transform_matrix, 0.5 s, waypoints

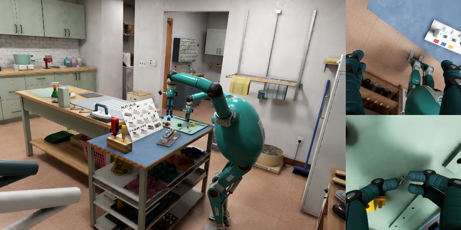R 486 -305 845, 0 0 -100, 36 -93 0, 13, tips 0 -15 129, 12 15 130, -12 14 130. L 398 425 1156, 0 0 -100, 35 -94 1, 126, tips 0 75 145, 12 -74 147, -12 -74 147. Base. Camera -165 1854 1597, 34 -89 -29, -93 -37 7
right matrix: 0.932 0.363 0.003 0.486 0.363 -0.932 -0.001 -0.305 0.003 0.002 -1.000 0.845; gripper: 0.013; thumb: 0.000 -0.015 0.129; index: 0.012 0.015 0.130; middle: -0.012 0.014 0.130
left matrix: 0.938 0.347 0.002 0.398 0.347 -0.938 -0.005 0.425 0.001 0.005 -1.000 1.156; gripper: 0.126; thumb: 0.000 0.075 0.145; index: 0.012 -0.074 0.147; middle: -0.012 -0.074 0.147
base: 0.000 0.000 0.000

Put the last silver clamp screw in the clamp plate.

right matrix: 0.914 0.405 -0.003 0.486 0.405 -0.914 0.004 -0.304 -0.001 -0.005 -1.000 0.821; index: 0.012 0.015 0.131; middle: -0.012 0.014 0.131
left matrix: 0.938 0.347 0.003 0.398 0.347 -0.938 -0.005 0.425 0.001 0.005 -1.000 1.156
